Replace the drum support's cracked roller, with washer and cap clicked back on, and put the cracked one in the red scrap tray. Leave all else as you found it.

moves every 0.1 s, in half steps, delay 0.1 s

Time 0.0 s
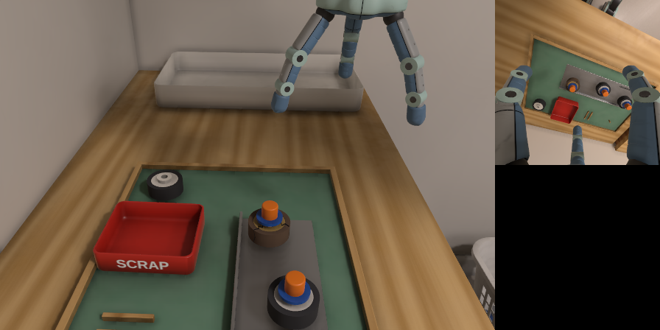C533 R529544358499600500480500402142t500418647i571541647m429541647e613462348

hold
B505500500
B518500500
B534500500
B545500500
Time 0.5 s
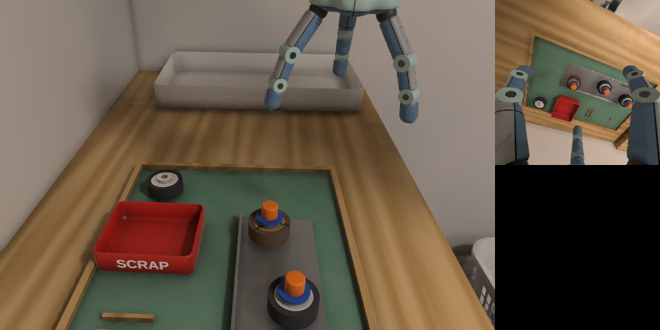C533 R525544359498600500480500402142t500418647i571541647m429541647e610462349

B548500500
B542500500
B528500500
hold
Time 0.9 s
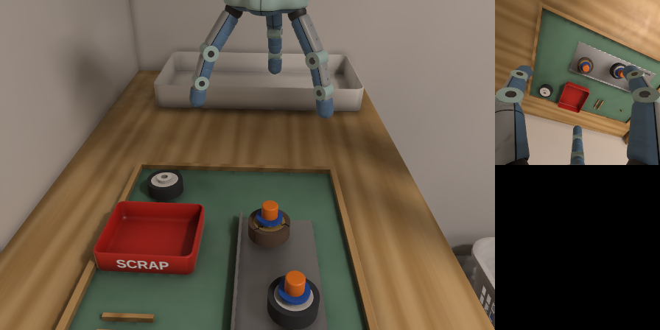C533 R505545363499600500480500402142t500418647i571541647m429541647e591462353

hold
hold
hold
hold
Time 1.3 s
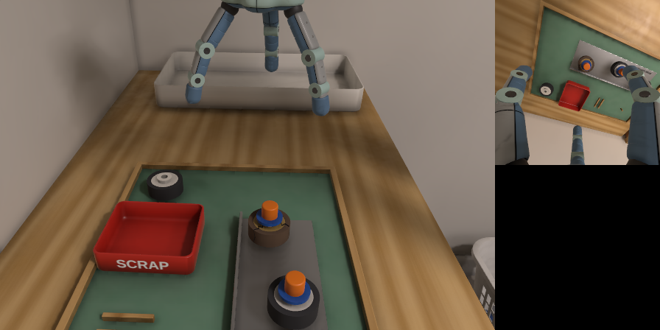C533 R505544363499600500480500402142t500418647i571541647m429541647e589462353

hold
hold
R502512493500502500500t500507500i494497500m506497500
R502530486500506500500t500512500i490494500m510494500
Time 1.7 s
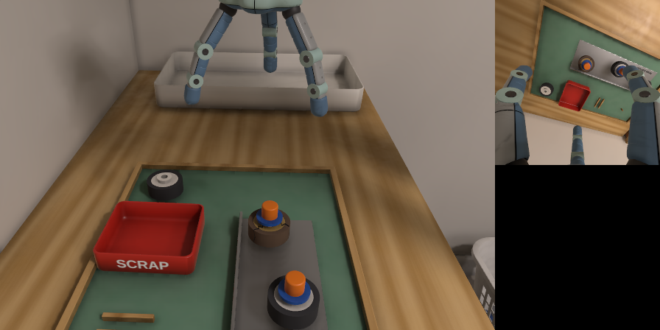C533 R505544363499600500480500402142t500418647i571541647m429541647e589462353

R505556476500510500500t500511500i490494500m510494500
R506578471499514498500t500509499i491495499m509495499
R506588474499510498500t500506500i491495500m509495500
R503588480500504500500t500505500i490495500m510495500
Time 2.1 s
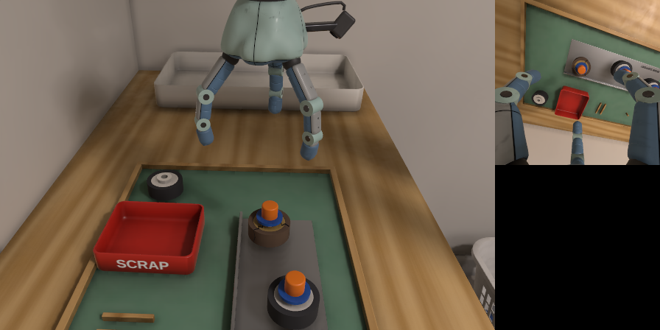C533 R506558358500600500472500404118t500432647i558533647m442533647e586463353

R503568490t500505500i490494500m510494500
R502542496t500507500i490494500m510494500
R500520500t500508500i490494500m510494500
Rt500508500i490494500m510494500
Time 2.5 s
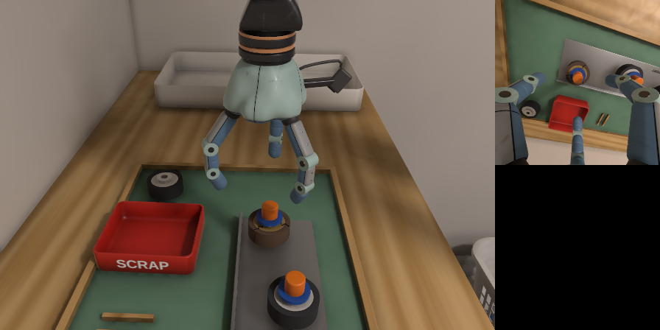C533 R506571356500600500471500404096t500439647i546527647m454527647e581465352

R500500500t500508500i490494500m510494500
Rt500508500i490494500m510494500
Rt500509500i489494500m511494500
Rt500510500i489494500m511494500
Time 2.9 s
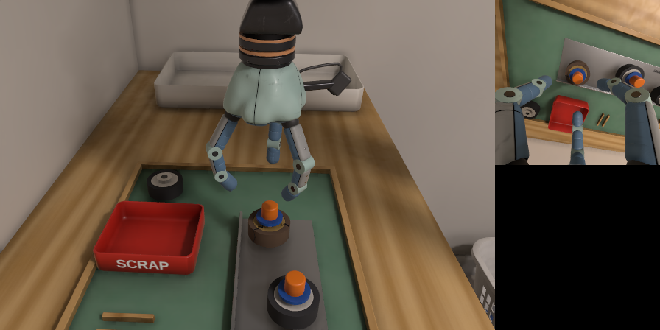C533 R506572356500600500471500404072t500449647i535520647m465520647e581466352

Rt500512500i489494500m511494500
Rt500512500i494496500m506496500
Rt500512500i495497500m505497500
Rt500512500i496498500m504498500
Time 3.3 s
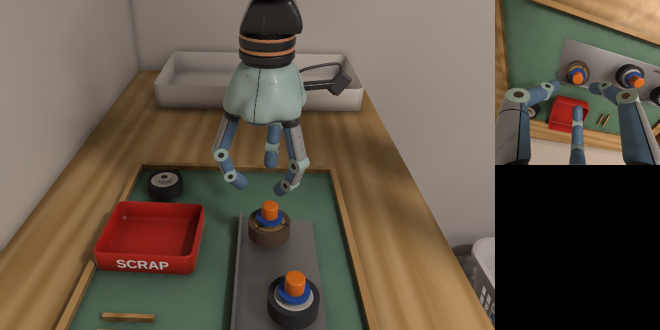C533 R506572356500600500471500404044t500465647i524514647m476514647e581466352

Rt500503499i495497498m505497498
Rt500513495i481489491m519489491
Rt500503499i497498499m503498499
R503504500t500514496i487492494m513492494
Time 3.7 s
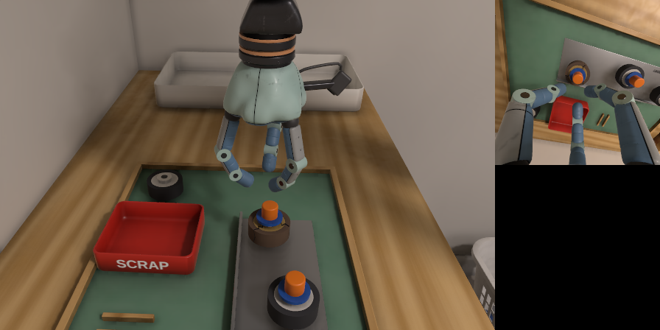C533 R506571356500600500471500404017t500477644i512507642m488507642e581466352

R508510501t500499502i510505504m490505504
R511524502t500498502
R511540502
R507550502i505503502m495503502
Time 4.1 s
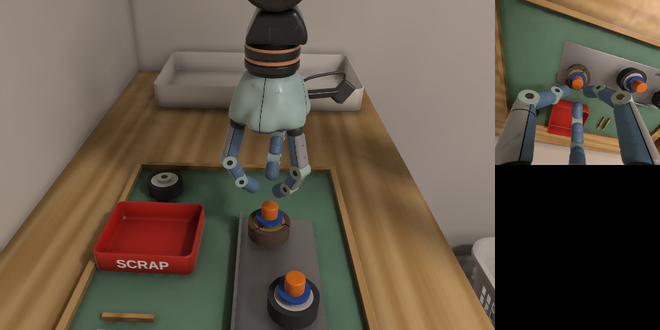C533 R508575356500600500471500404027t500477646i518510645m482510645e581466353

R503552500
R500536500
R500516500
hold
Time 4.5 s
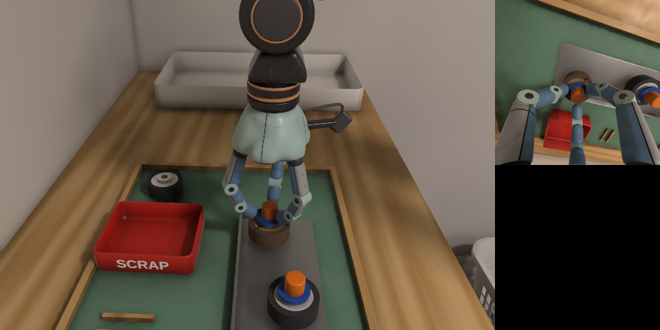C533 R508584357500600500471500404033t500475646i521512647m479512647e577468353

Rt500502500i498499500m502499500
Rt500504500i496498500m504498500
Rt500504500i495498500m505498500
Rt500504500i495498500m505498500
Rt500504500i495498500m505498500
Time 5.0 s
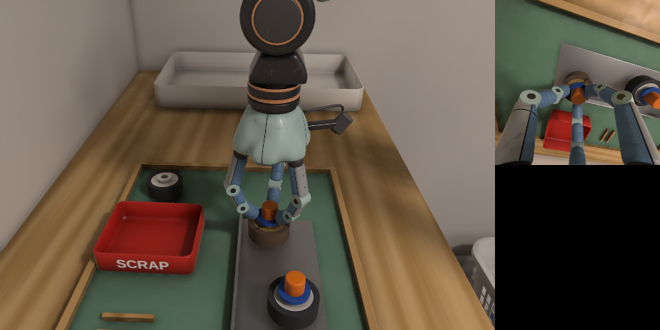C533 R508585357500600500471500404026t500479646i518510647m482510647e577468353

Rt500504500i496497500m504497500
Rt500504500i500499500m504497500
R500500500t500505500m500499499
Rt500505497i491495495m508495495
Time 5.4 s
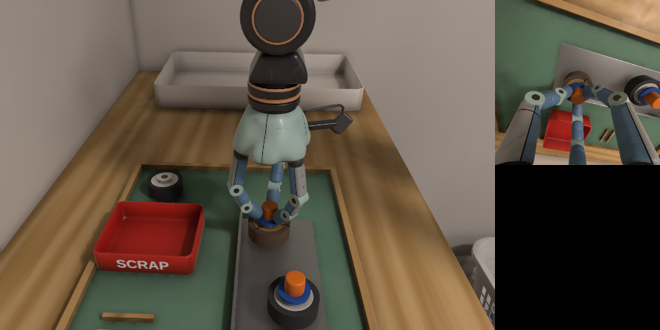C533 R508584356500600500471500404019t500483647i516509647m485508647e577468353

Rt500512494i481489490m517491490
Rt500514492i478488487m520489488
Ri480489488
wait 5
R500496500
hold
hold
R500456500
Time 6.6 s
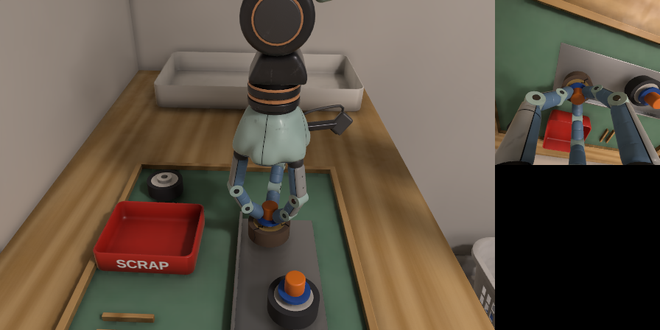C533 R508585356500600500471500404015t500484646i514508646m487507646e577468353

R500424500
R501442502t500515492i478488487m521490487
R500480500t500517490i476487484m523488485
Rt500516492i478488486m521489487
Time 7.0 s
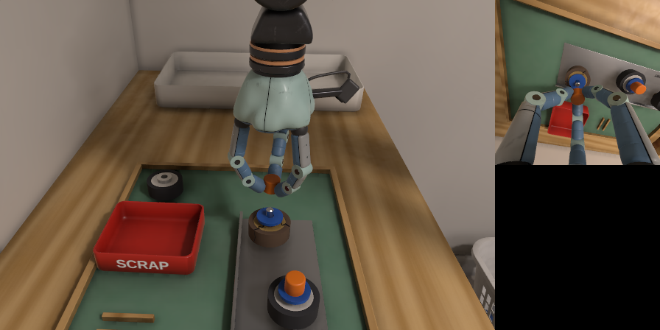C533 R509574357499600500471500404015t500484646i514508646m487508646e582465353

Rt500513494i481489489m518490490
Rt500512494
Rm518490489
hold
hold
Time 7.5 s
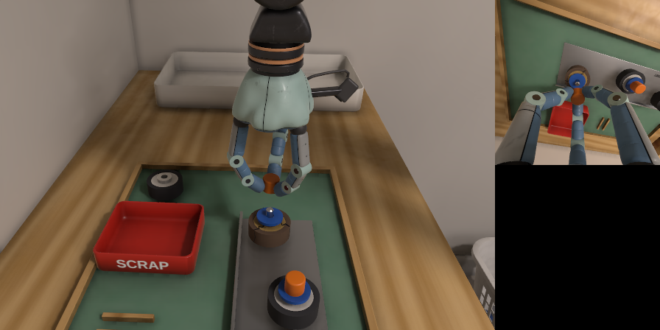C533 R508574356500600500471500404015t500484646i514508646m487508646e582465353

hold
hold
R500502500
hold
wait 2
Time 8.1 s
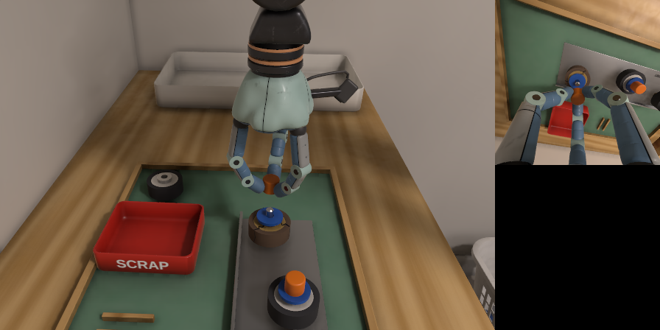C533 R508574356500600500471500404015t500484646i514508646m487508646e582465353

R501500519t500510495i485493492m514493493
R502500543t500507497i488494494m511495495
R500502574t500505497i490496495m508497496
R498512596t500504498i492496497m507497497
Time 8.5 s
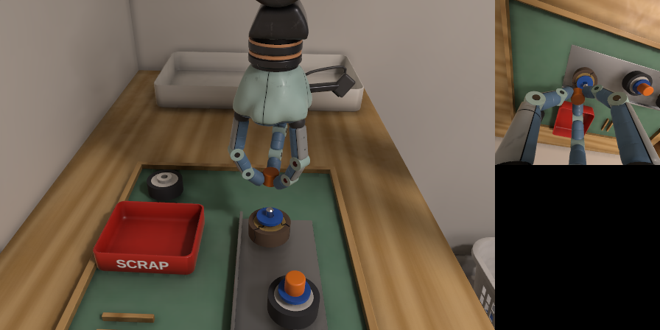C533 R509574363500600500471500404016t500484646i514509646m487508646e582465354

R499546587t500503498i493497497m506498497
R501578566t500503499
R500590537
R500586517m506498498
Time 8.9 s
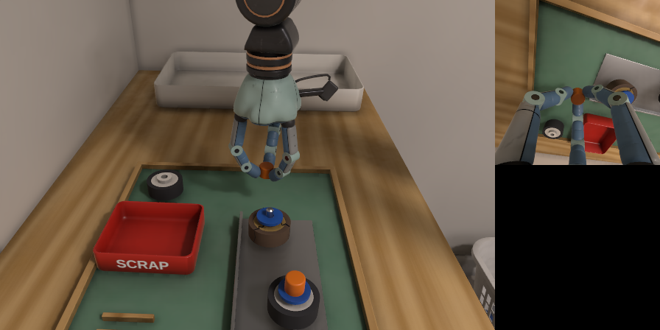C533 R508586380500600499471500404017t500483646i515509647m486508646e576470361

R501560504i493497497m505498498
R501536502t500502499i495498498m504499499
R500516500t500501499i498499499m502499499
Rt500499500i501501500m499500500
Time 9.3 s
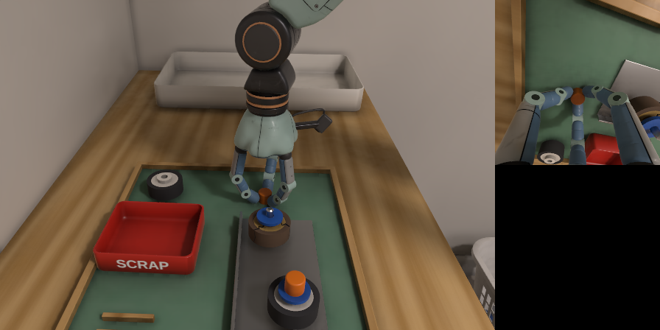C533 R508598381500600500471500404018t500483646i515509647m486508647e569476364

Rt500497500i503502500m497502500
Rt500495500i504503500m496503500
Rt500494500i505503500m494504500
Rt500497501m495503500
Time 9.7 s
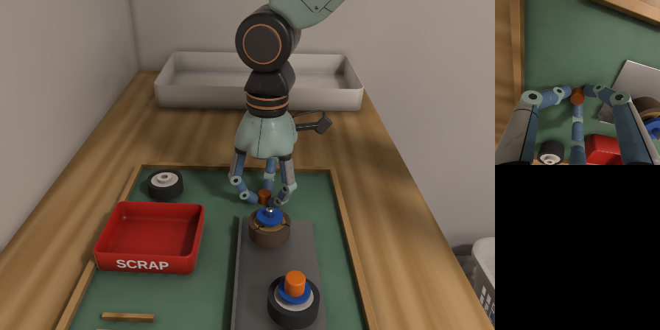C533 R508598381500600500471500404024t500479646i518511647m483510646e569476364

Ri502501500m497501500
hold
hold
R500478500
R500454497t500494500i505502500m495503500
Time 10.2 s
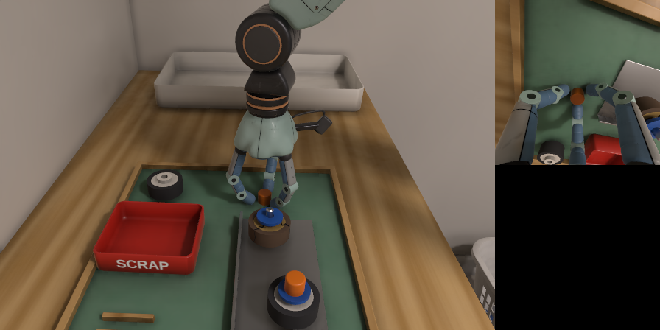C533 R508598381500600500471500404030t500477647i520512647m480512646e569476363

R501432492t500482500i515508500m485509500
R500422480t500481500i516509500m484509500
R500432453
R499450427
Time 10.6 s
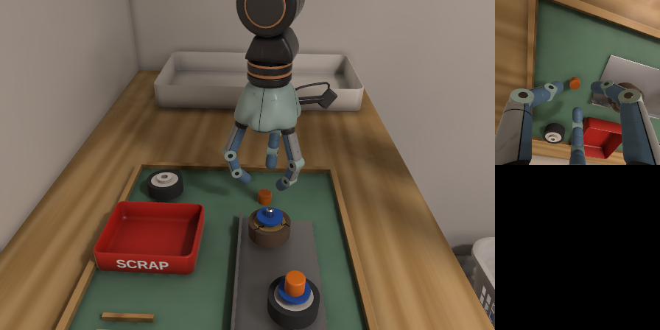C533 R508582378499600500471500404061t500460647i533519647m467519647e578468359

R499476414
R500494416
R500500436
R501500460
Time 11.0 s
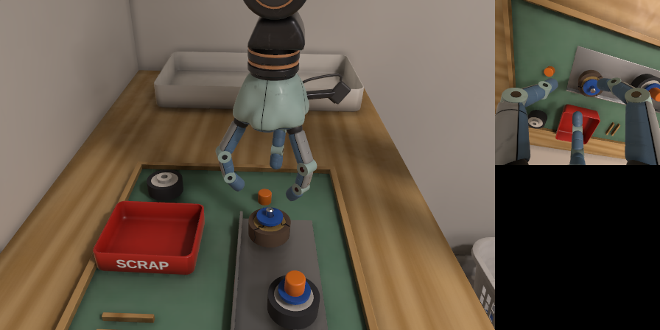C533 R508578360500600500471500404069t500457647i537521647m463521647e580466353

R501500482
hold
hold
hold
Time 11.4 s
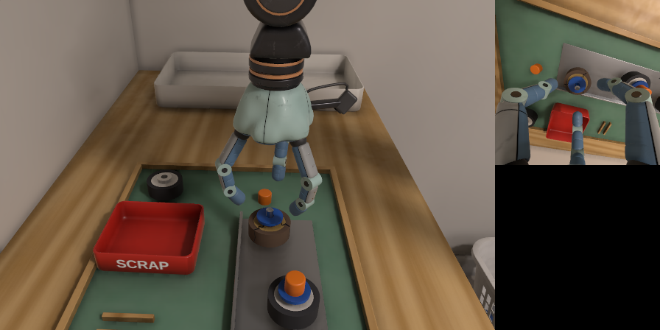C533 R509578356500600500471500404069t500457647i537521647m463521647e580466353

hold
R499512498
R499526498
R498544501
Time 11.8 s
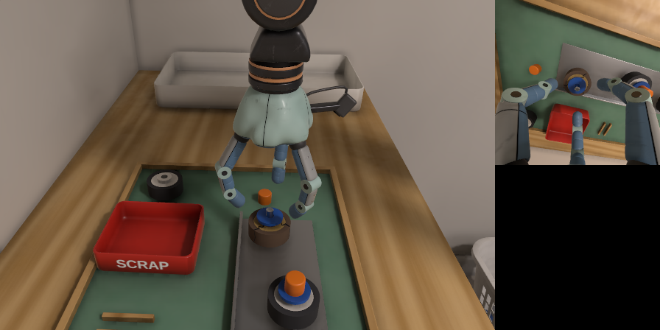C533 R509579356500600500471500404069t500457647i537521647m463521646e580466353

R500554500
R500548500
R500532500
R500516500
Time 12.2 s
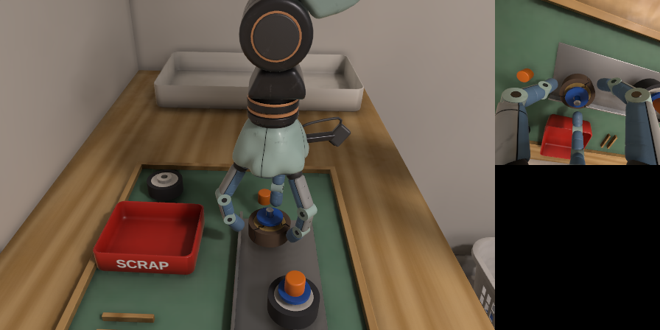C533 R508590356500600500471500404069t500457647i537521647m463521646e574470353

hold
hold
Rt500506500i495498500m504498500
hold
Rt500506500i495497500m504498500
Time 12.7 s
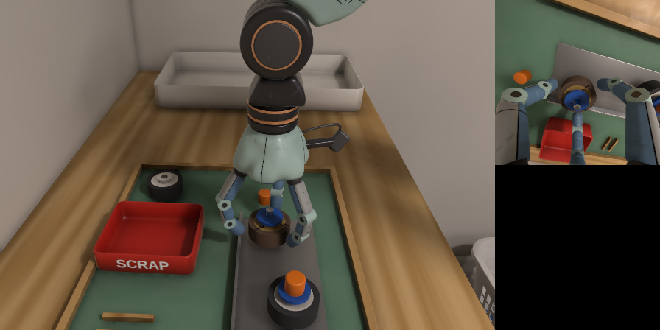C533 R508591356500600500471500404068t500458647i536521647m464521647e573471353

Rt500506500i495497500m504498500
Rt500506500i495497500m504498500
Rt500501500i499499500m504497500
Rm504497500
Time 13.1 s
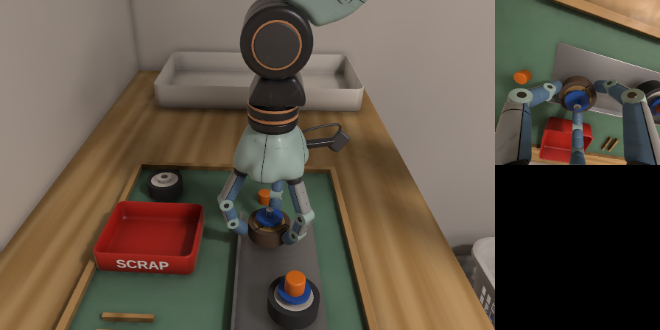C533 R508591356500600500471500404056t500465647i531518647m469518647e573471353

Rt500503499i498498499m501499500
Rt500508498i493495498m505498499
Rt500511497i488493496m509495497
Rt500512497i487492496m511494496
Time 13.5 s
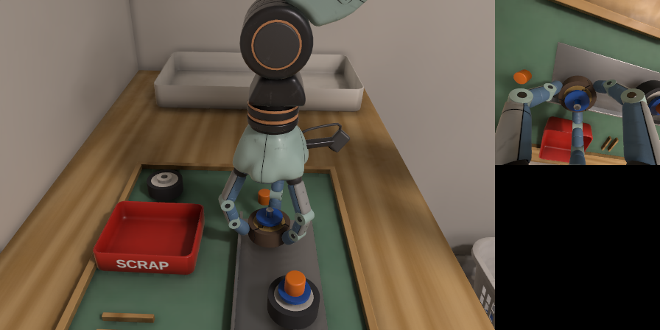C533 R508591356500600500471500404053t500466647i530518647m471517647e573471353

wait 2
R500480500
R500456500
R499434498
R494426499
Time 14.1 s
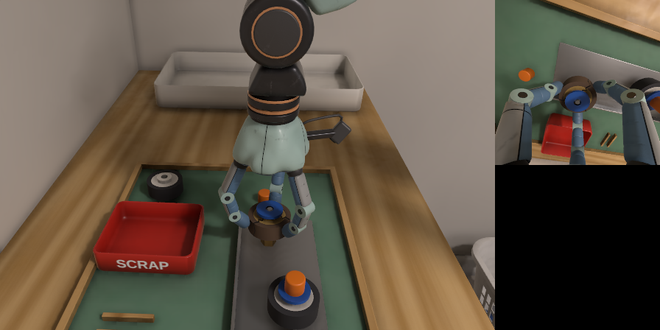C533 R508586356500600500471500404052t500466647i530518647m471517646e576469353

R466440498
R432462495
R412484495
R406494494
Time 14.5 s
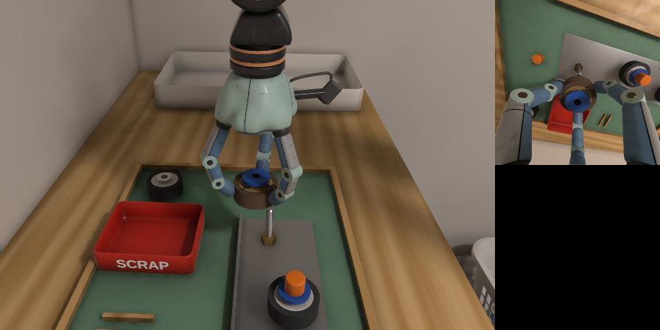C533 R499573356500600500471500404052t500466647i530518647m471517646e573471352

R405502492500500500500
R408508493
R411518493
R422526495
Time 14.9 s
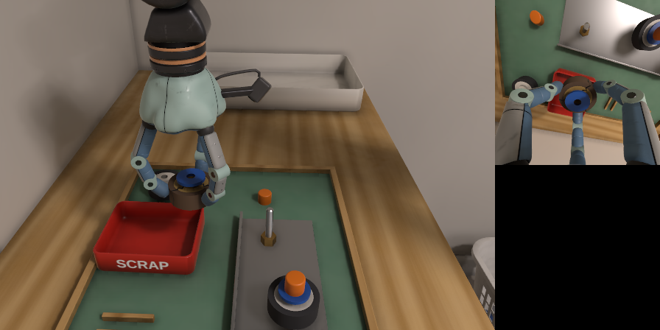C533 R481573354501600500471500404052t500467647i530518647m471517646e561481352

R449528498
R477526499
R493514500
hold
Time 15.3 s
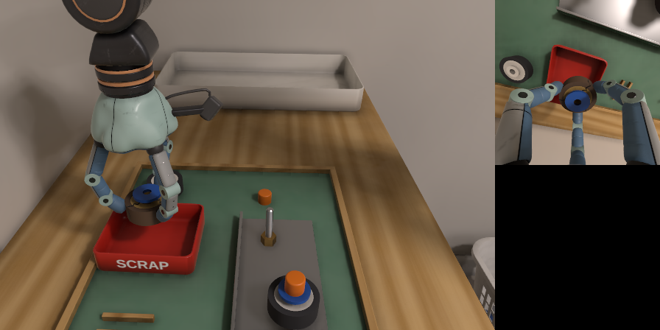C533 R469579353501600500471500404052t500467647i530518647m471517646e552493352

R500500500
hold
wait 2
R502514503
R505532506
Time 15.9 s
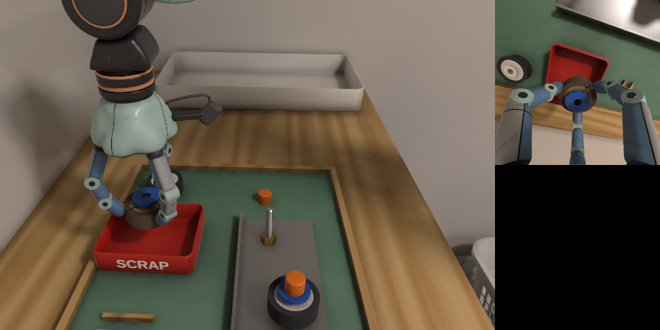C533 R469580353500600500471500404052t500467647i530518647m471517646e552493352

R504548505
R502556503
R501548502
R500532500t500508498i491494498m508495498
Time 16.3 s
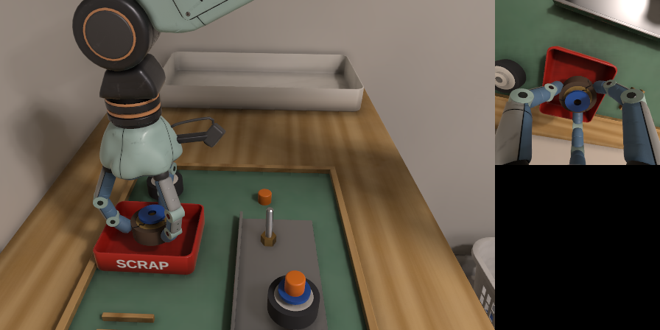C533 R469589354500600500471500404052t500467647i530518647m471517646e550495352

R502516499t500503499i497498499m503498499
Rt500499500i501500500m499501500
Rt500497500i503502500m497502500
Rt500495500i504502500m496502500
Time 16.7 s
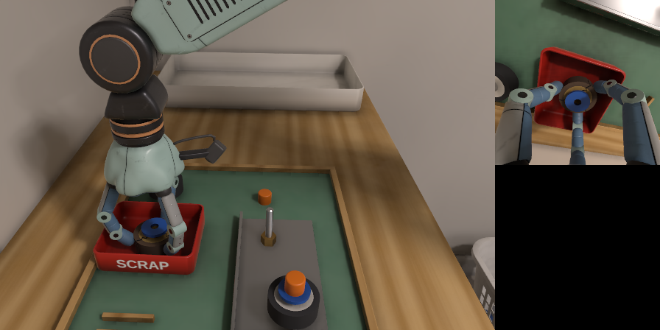C533 R469594354500600500471500404054t500466647i531519647m470518646e549497352

Rt500494500i505502500m495503500
Rt500496500i502501500m497501500
hold
Ri499499500
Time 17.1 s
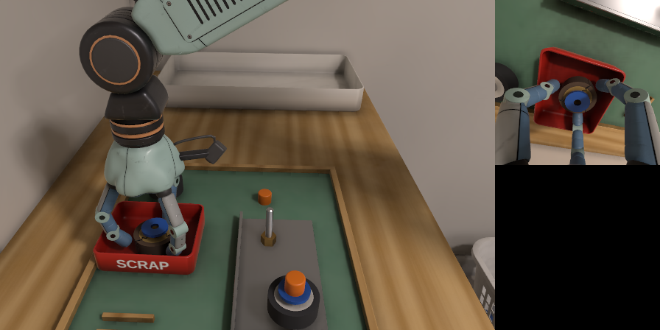C533 R470594354500600500471500404064t500460647i535520647m465520646e549497352

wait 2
R500492500
R500482500
R500468500
R498458504t500498500i502501500m498501500
R497454530
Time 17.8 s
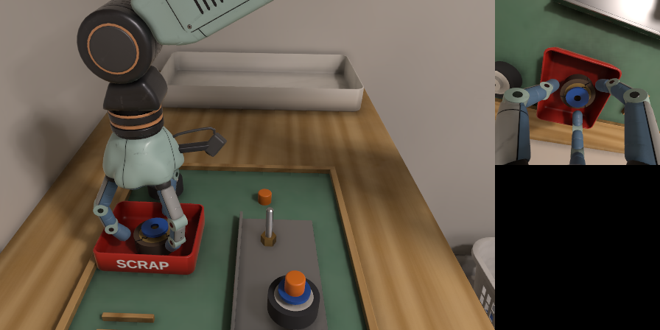C533 R469589354500600500471500404064t500460647i534520647m465520646e551495352

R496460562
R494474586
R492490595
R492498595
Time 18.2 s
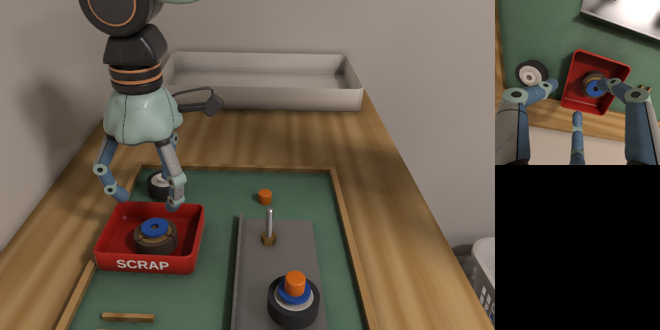C533 R468582366500600500471500404067t500458647i536521647m464521646e551495357

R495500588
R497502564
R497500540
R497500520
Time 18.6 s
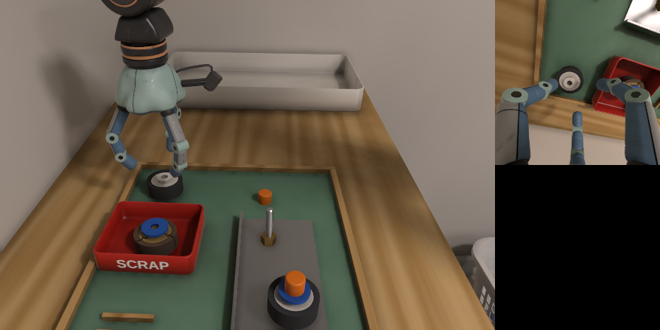C533 R467581384500600500471500404068t500458647i536521647m464521646e549500366

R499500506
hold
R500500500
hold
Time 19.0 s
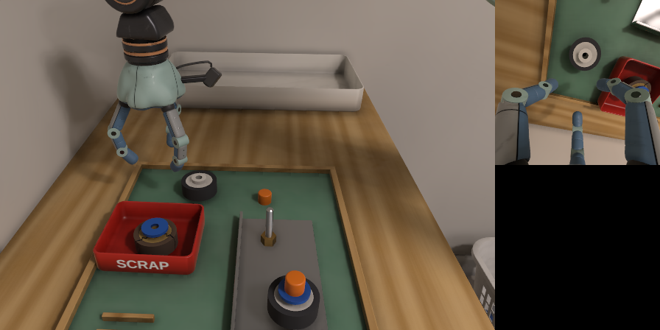C533 R467581387500600500471500404068t500458647i536521647m464521646e549501367

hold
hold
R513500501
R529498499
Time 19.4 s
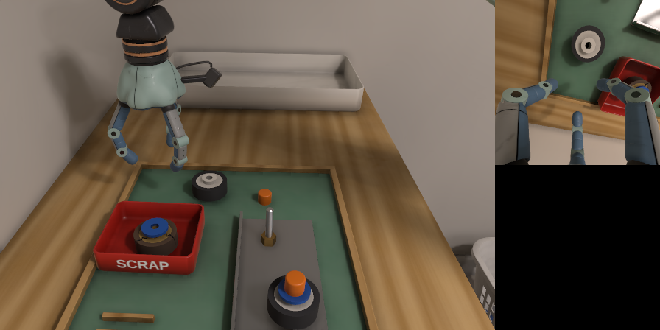C533 R467582387500600500471500404068t500458647i536521647m464521646e549501367

R549498499
R563500498
R554500500
R537500500
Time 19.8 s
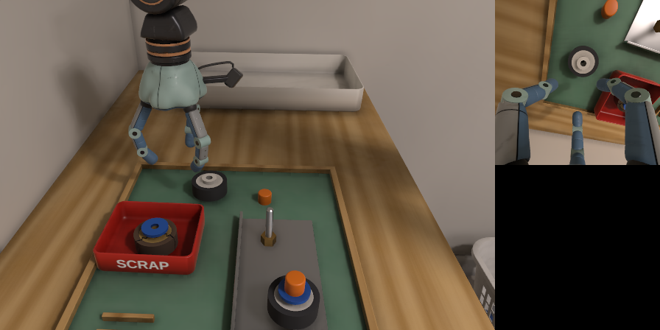C533 R476582387500600500471500404068t500458647i536521647m464521646e556490366

R517502500500500500500
hold
hold
hold
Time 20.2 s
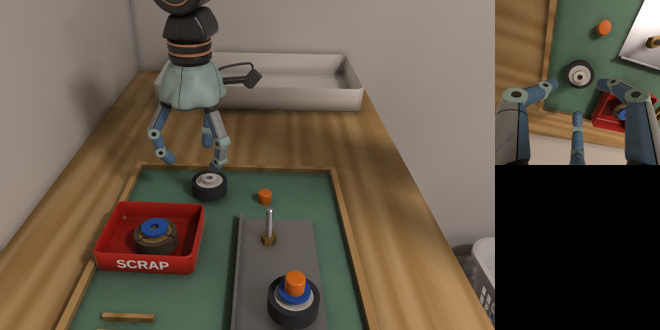C533 R481582387500600500471500404068t500458647i536521647m464521646e559486366

hold
R507504500
R514510499
R519524499
R520540500
